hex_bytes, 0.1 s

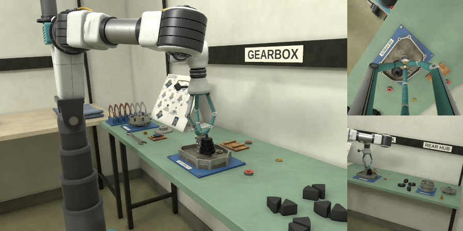R 84 306 1041, 1 100 1, 79 -1 62, 13, tips 0 -12 199, 11 6 199, -12 7 199. Base. Camera 416, -1 22 97, 100 6 0

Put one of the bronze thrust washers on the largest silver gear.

8037FA804800800800FFF800800800800800800800800800800800800
